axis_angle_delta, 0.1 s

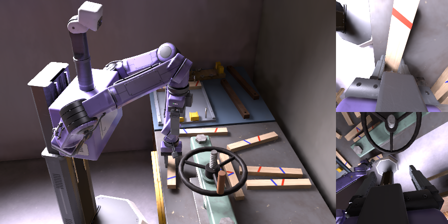R 470 -187 460, 0 0 -100, 0 -100 0, 94. L 390 53 31, 0 -1 -100, 98 22 0, 37. Base. Camera 667 -1169 1197, -19 80 -57, 98 22 -1

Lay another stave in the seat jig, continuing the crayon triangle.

right position: 0.0 0.0 0.0
left position: -0.1 0.0 4.5; rotation: 0.19 0.67 -0.72 0.1; gripper: 2.7
base: 0.0 0.0 0.0
